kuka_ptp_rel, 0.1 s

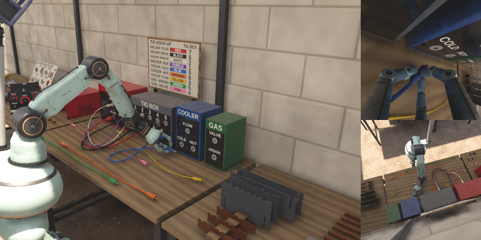R joints 7 44 103 58 -32 31, 610 -199 46, 55 -53 -64, -36 -85 40, 12, tips 0 -16 144, 7 4 140, -15 10 145. Torso joints 276. Base. Camera -529 -1393 782, 68 66 -33, 70 -71 1

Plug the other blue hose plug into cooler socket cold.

PTP_REL {A1 0.71, A2 -0.95, A3 1.61, A4 -1.81, A5 -0.07, A6 1.41}
GRIP(0.1)
